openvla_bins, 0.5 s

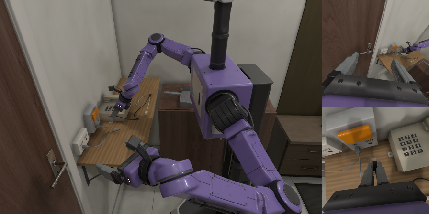R -260 39 1304, -52 66 54, 16 -54 82, 14. L -120 134 630, -73 -7 68, 63 -47 62, 94. Base. Camera 839, -4 -84 -54

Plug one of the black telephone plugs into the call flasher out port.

106 137 136 127 124 127 0 128 128 128 128 128 128 255 128 128 128
